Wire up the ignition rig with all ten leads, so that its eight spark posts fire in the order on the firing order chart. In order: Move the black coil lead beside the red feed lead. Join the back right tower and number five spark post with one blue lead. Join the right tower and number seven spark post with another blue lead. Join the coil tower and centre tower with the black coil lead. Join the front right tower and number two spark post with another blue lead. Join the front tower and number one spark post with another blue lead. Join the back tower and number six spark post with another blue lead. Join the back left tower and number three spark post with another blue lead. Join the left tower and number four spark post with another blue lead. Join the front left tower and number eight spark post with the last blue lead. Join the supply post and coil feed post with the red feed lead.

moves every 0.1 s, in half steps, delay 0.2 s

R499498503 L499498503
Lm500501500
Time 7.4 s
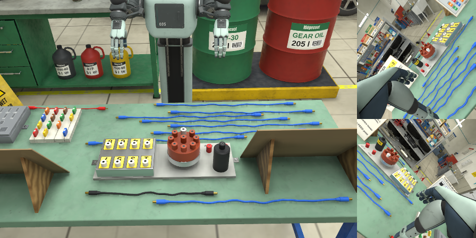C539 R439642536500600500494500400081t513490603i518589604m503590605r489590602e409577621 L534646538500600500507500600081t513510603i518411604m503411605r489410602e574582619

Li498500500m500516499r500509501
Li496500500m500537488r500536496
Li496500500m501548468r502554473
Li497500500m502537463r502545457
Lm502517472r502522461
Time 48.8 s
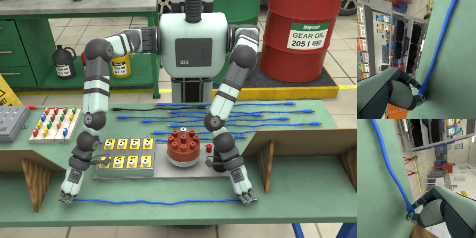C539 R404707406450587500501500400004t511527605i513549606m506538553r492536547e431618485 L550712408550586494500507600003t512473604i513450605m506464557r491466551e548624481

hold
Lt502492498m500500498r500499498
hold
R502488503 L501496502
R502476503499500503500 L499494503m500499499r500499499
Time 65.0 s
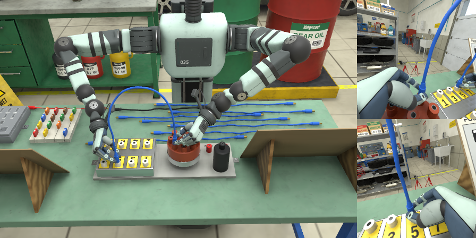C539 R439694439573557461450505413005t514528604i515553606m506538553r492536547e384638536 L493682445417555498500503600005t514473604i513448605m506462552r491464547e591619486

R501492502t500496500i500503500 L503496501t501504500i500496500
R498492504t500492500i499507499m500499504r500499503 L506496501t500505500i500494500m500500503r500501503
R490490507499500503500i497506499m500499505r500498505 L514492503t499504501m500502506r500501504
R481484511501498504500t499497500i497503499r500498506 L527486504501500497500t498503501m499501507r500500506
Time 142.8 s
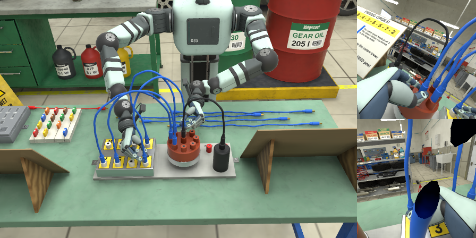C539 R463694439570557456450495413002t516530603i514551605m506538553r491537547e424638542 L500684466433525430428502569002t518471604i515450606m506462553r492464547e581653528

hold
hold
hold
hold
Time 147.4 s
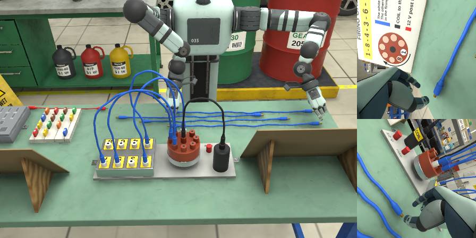C539 R487701503479598500499500400014t513521604i513558605m506536562r491534555e456604537 L638703503549587501499500600014t513479604i513442605m505464562r492466556e647638583

hold
R499498503
hold
hold
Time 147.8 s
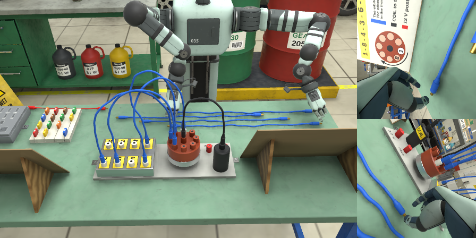C539 R486702503479598500498500400014t513521604i513558605m506536562r491534555e456606536 L638705503551586501499499600014t513479604i513442605m505464562r492466556e647638583

L496498501
R496500501 L493496500
hold
R497500502
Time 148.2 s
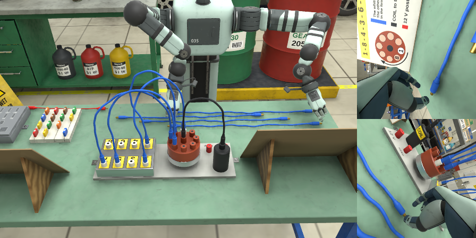C539 R486702503479598500498500400014t513521604i513558605m506536562r491534555e456606536 L638705503550586501499499600014t513479604i513442605m505464562r492466556e647638582

hold
hold
R503508501 L494508502t500498500i500502500
R507518500500498500500 L488518501t500497500i500503500
R510524501 L487524499t501490498i502510498m500500498r500500498
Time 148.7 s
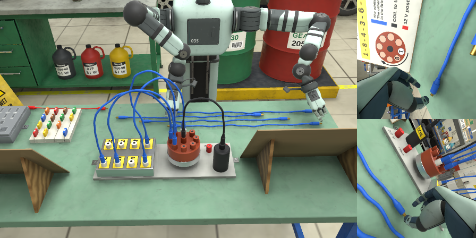C539 R486703503479598500498500400014t513521604i513558605m506536562r491534555e456606536 L637705503550586501499499600014t513479604i513442605m505464562r492466556e647638582

R510526501500498500500 L489524498t499500500i500501500m500499500r500500499e497512488
R506524501 L491522501t500493498i501508498m500500499
R501518502 L497516502t500504501i499496501m500500501r500500501
R499514503 L498510501t500503501
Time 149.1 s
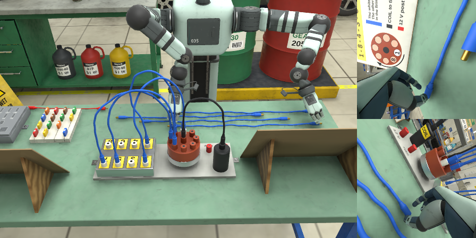C539 R489708502479598500500500400014t513521604i513558605m506536562r491534555e459610534 L635710503550586501499499600006t513474604i514447605m505463562r492466554e646640580

R498510501 L497508502
L498506504t501502501
L499502506
Lt501500500
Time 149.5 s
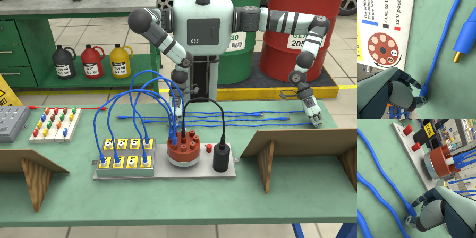C539 R489711502479598500500500400014t513521604i513558605m506536562r491534555e460612533 L635713503551586501499499600010t512477604i513445605m505464562r492466555e646640579

hold
hold
Rt500503500i500496500 Lt500496500i500503500
Rt500504500i500495500 Lt500495500i500505500
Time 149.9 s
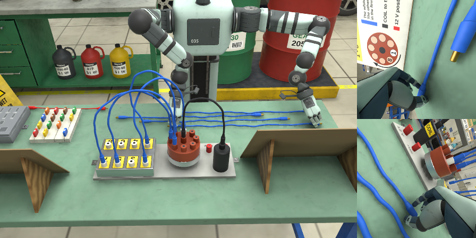C539 R489711502479598500500500400014t513521604i513558605m506536562r491534555e460612533 L635713503550586501499499600010t512477605i513445605m505464562r492466555e646640580

Ri500495500
R499500503t500504500i500495500 Lt500495500i500506500
Ri500494500 Lt501496499i501504499
Rt499503500i500494500 Lt501488496i502512496m500500498r500500498
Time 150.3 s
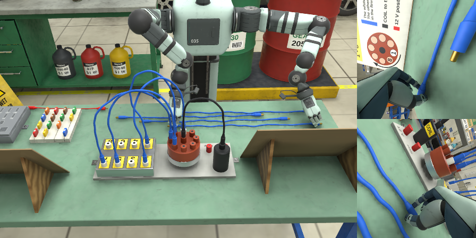C539 R489711502479598500500500400007t513525604i513553606m506536562r491534555e460612533 L635713503550586501499499600005t512473605i513448606m505464562r492466555e646640580

Ri500499499 Lt503480492i504520491m500500497
Rt501507498i502491497m500500499 Lt502484494i503516494r500500497
Rt502516494i503484493m500500497r500500498 Lt501488496i501513495m500500497
Rt503522491i504478490 Lt502486495i499515494m500500497r500500498
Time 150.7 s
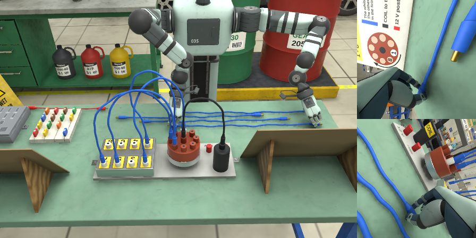C539 R489711502479598500500500400005t512526605i513551606m506537562r491534555e460612533 L635713503551586501499500600002t512471604i516450605m505464560r492466554e646640580

Rm500500497r500500498 Lt503483494i501517493r500500498
Rm500500497r500500498 Lt503490497i502510497m500500497r500500498
Rr500500498 Lr500500498
Rm500500497r500500498 Lt503491497i502509497m500500497r500500498
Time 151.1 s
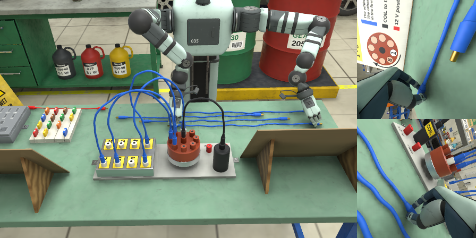C539 R489711502479598500500500400003t513528604i514549605m506537559r491534553e460612533 L635713503550586501499499600002t512472604i513450605m505463557r492466551e646640580

Lt502488496i501511496r500499498
R498494501501500497500m500500497r500500498 L498494501501500502500t502485494i502515494m500499498r500499498
R498484501498500494500 L497484502501500504500t502487495i502512495
R498470504497500488500 L494468502499500513500t501491497i501509497m500499499r500499499
